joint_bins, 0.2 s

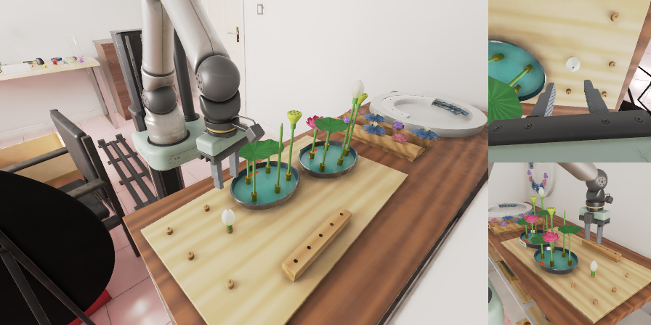R joints -4 21 -12 105 5 55 -24, 521 -50 191, 0 0 -100, 24 -97 0, 43. Torso joints 497. Camera 894 -286 532, -65 50 -56, 62 78 -3

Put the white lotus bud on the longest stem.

132 142 130 134 132 108 123 100 128
